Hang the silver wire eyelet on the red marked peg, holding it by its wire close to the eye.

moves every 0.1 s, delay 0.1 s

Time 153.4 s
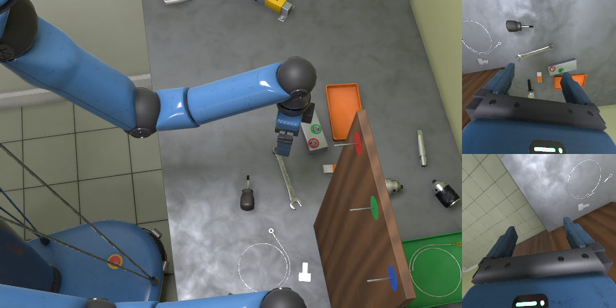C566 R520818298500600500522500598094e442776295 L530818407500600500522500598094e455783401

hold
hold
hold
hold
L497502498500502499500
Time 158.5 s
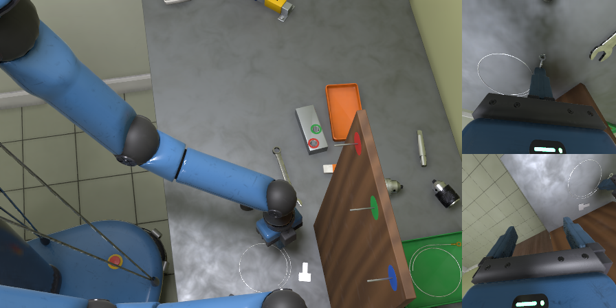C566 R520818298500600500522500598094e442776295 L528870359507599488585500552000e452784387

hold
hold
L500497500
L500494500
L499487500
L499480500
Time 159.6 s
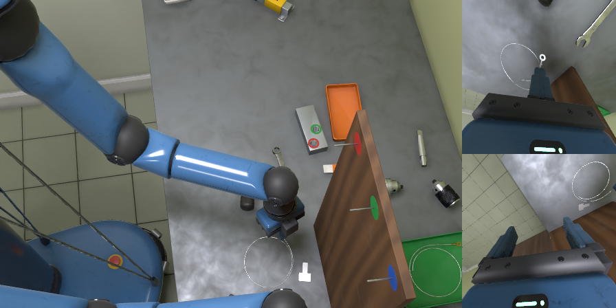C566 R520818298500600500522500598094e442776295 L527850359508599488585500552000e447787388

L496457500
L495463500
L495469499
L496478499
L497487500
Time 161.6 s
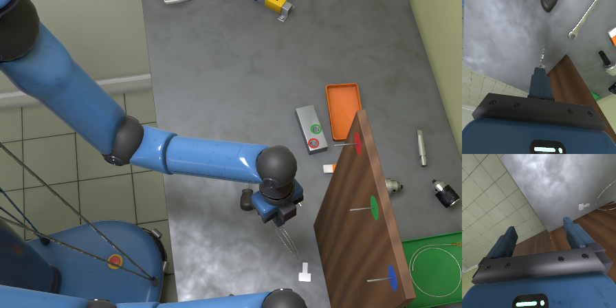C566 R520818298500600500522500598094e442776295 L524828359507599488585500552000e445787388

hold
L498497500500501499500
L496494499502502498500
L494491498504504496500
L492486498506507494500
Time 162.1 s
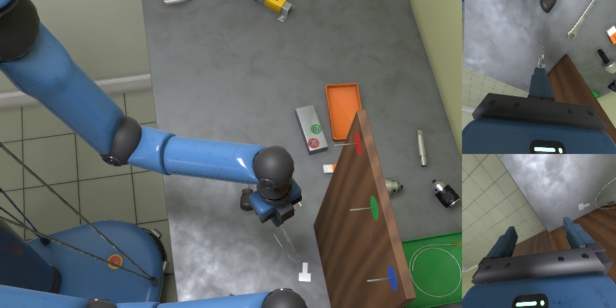C566 R520818298500600500522500598094e442776295 L523826359509599490586497550000e444788388

L491480498508508493500
L491475498510509492500
L493473498511510490500
L496472498511510490500
L499470499511509490500
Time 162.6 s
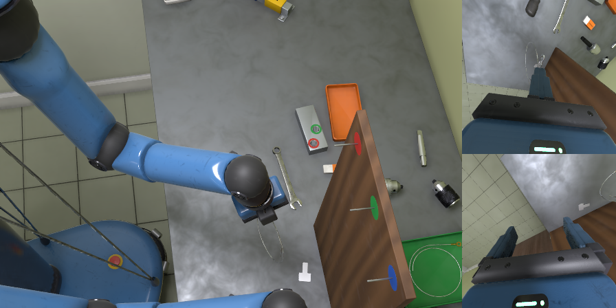C566 R520818298500600500522500598094e442776295 L519814358525597504591475532000e439789386

L501469499512509490500
L502468498512509489500
L504467498512509489500
L505467498512509490500
L505467497512509490500
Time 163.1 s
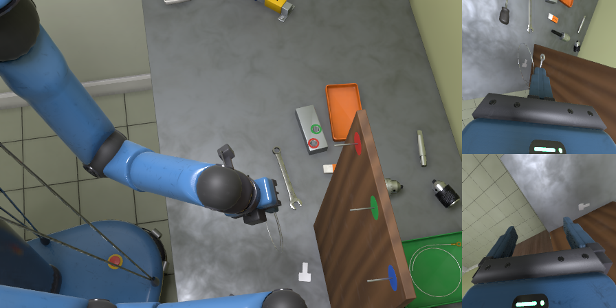C566 R520818298500600500522500598094e442776295 L520796357546587519588452508000e437789382

L505466497512509490500
L505465497512509490500
L506465497512509490500
L506465497513509490500
L505465497513509489500
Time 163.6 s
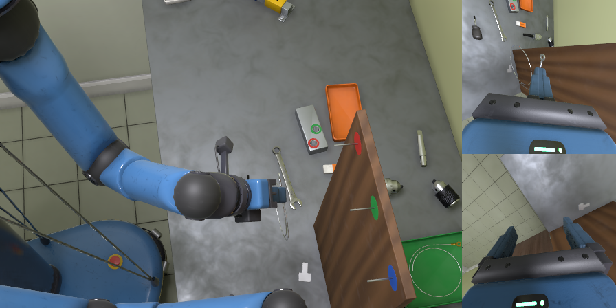C566 R520818298500600500522500598094e442776295 L523777355565571527576438481000e438788377

L505465497512509490500
L505465498512509490500
L506465498512509490500
L507465497513509490500
L507466497513509490500
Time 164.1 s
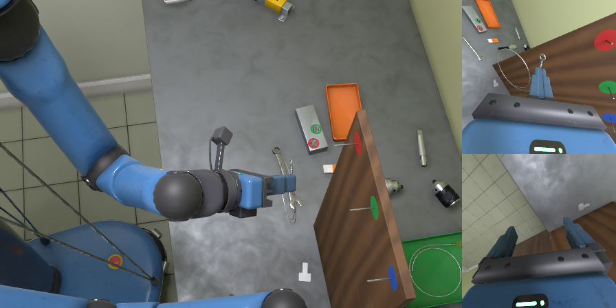C566 R520818298500600500522500598094e442776295 L526757354582550529558433453000e438787374

L508468497511509491500
L508470498510508492500
L507475498509506493500
L506481498507505494500
L505488499504503495500
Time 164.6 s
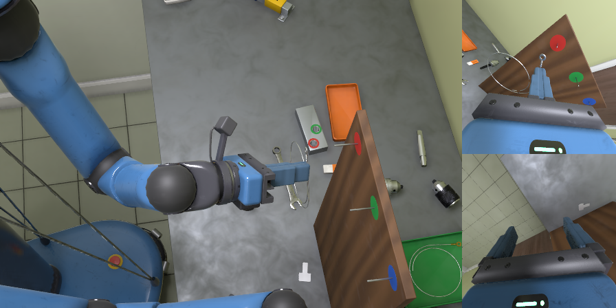C566 R520818298500600500522500598094e442776295 L531741352592531525540437433000e440786372

L503492499502502497500
hold
hold
hold
hold
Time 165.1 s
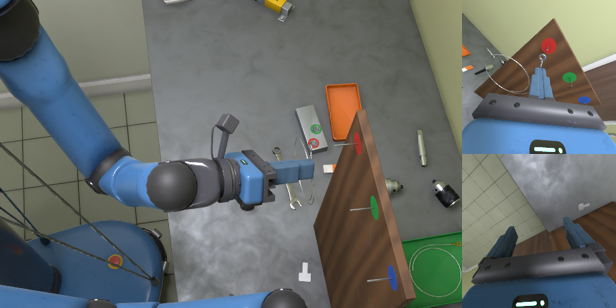C566 R520818298500600500522500598094e442776295 L532739352593527523535438430000e441785372

hold
hold
hold
hold
hold
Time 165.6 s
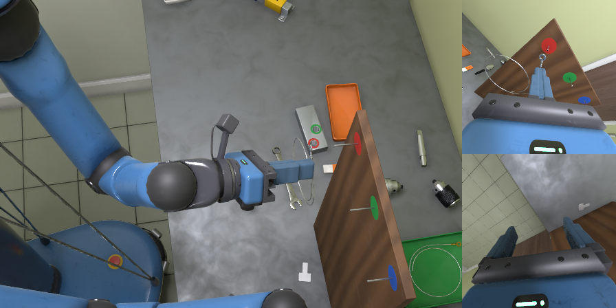C566 R520818298500600500522500598094e442776295 L532739352593527523535438430000e441785372

hold
hold
hold
hold
hold
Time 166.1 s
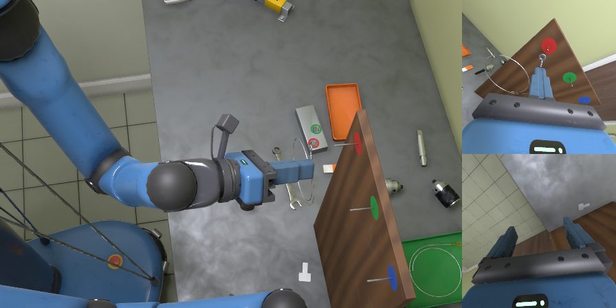C566 R520818298500600500522500598094e442776295 L532739352593527523535438430000e441785372

hold
hold
L502499501
L505498501
L509497501
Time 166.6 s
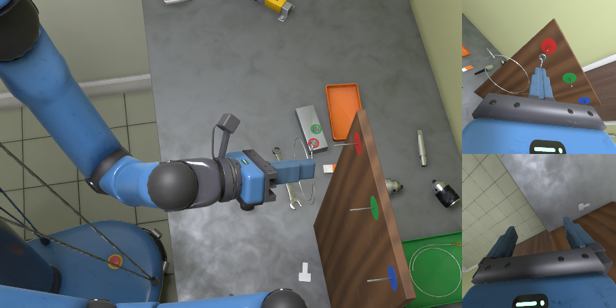C566 R520818298500600500522500598094e442776295 L532739352593527523535438430000e441785372

L511497501
L511498501
L510500501
L508500501
L507500501
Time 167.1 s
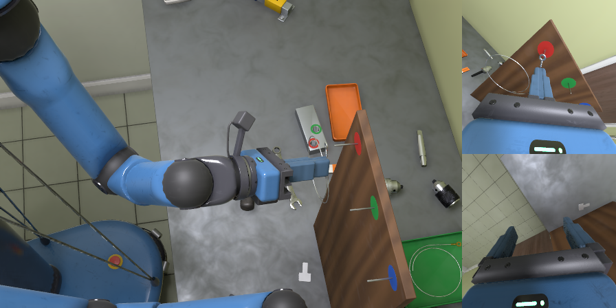C566 R520818298500600500522500598094e442776295 L538738352593528523536438430000e444784371

L506501501
L506501501
L506500501
L506500501
L507501501
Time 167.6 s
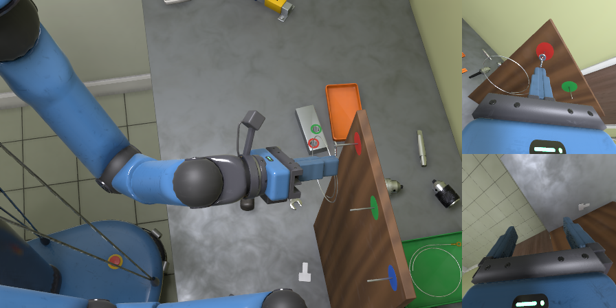C566 R520818298500600500522500598094e442776295 L542738353593528523535438430000e446783371

L509501501
L509502502
L508502502
L506501501
L504500500
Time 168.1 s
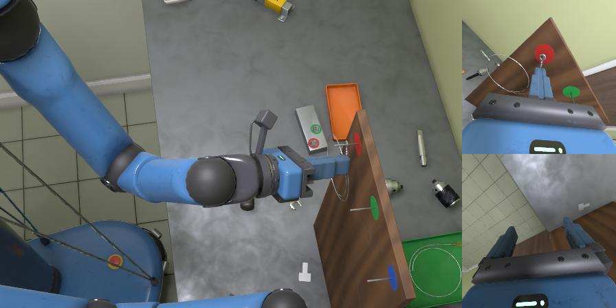C566 R520818298500600500522500598094e442776295 L547739354593527523535438430000e448782372

L502500500
hold
hold
hold
hold
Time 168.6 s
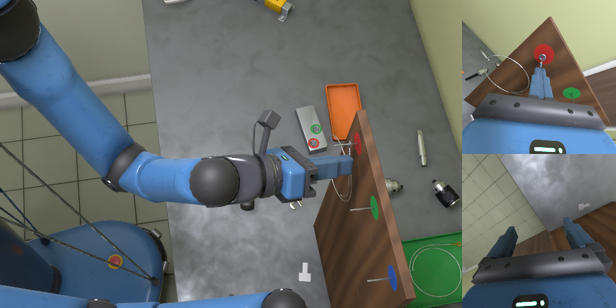C566 R520818298500600500522500598094e442776295 L548740354593527523535438430000e449782372

hold
hold
hold
hold
L499500500500500500513
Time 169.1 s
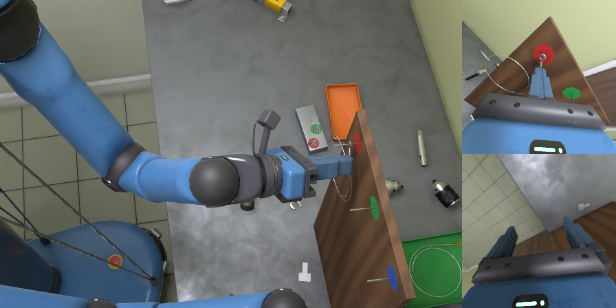C566 R520818298500600500522500598094e442776295 L548740354593527523535438430000e449782372

hold
hold
hold
hold
hold
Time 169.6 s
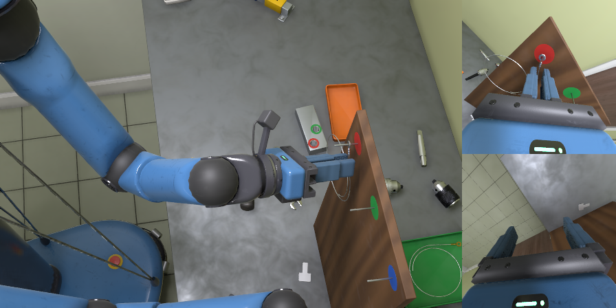C566 R520818298500600500522500598094e442776295 L547740354593528523535438430013e448782372

L498499500
L495499500
L489499499500500500513
L481498497
L473496496500500500534
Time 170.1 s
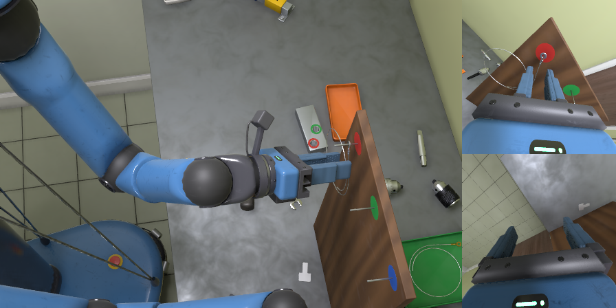C566 R520818298500600500522500598094e442776295 L544739353593528523535438430026e447783372

L466496495
L462496495500500500540
L462496496500500500538
L468496496500499500525
L478498497
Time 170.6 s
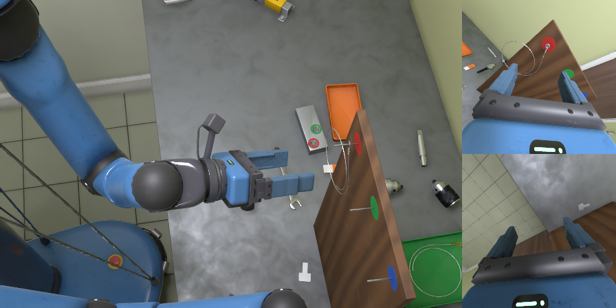C566 R520818298500600500522500598094e442776295 L525737351593527523535438430091e438786371

L488499499
hold
hold
hold
hold
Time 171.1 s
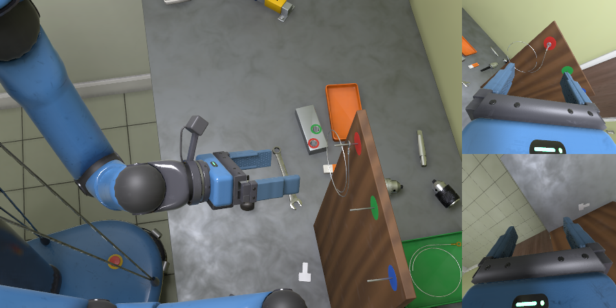C566 R520818298500600500522500598094e442776295 L520737350593527523536438430094e436787371

hold
hold
hold
hold
hold
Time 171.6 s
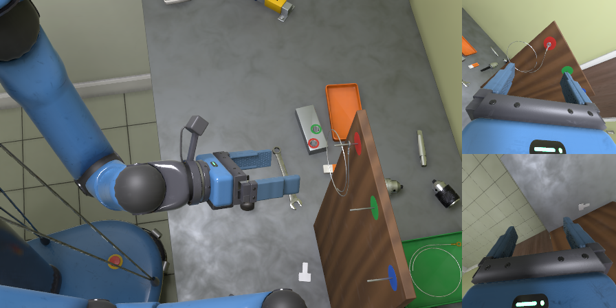C566 R520818298500600500522500598094e442776295 L520737350593527523536438430094e436787371

hold
hold
hold
hold
hold
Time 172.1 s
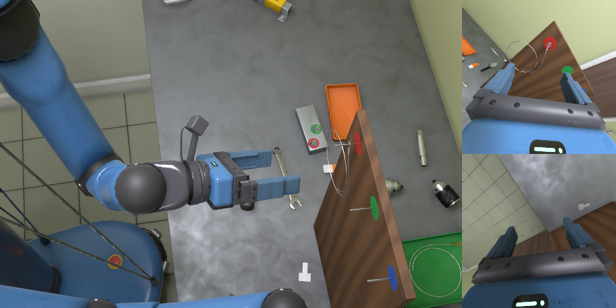C566 R520818298500600500522500598094e442776295 L520737350593527523536438430094e436787371

done
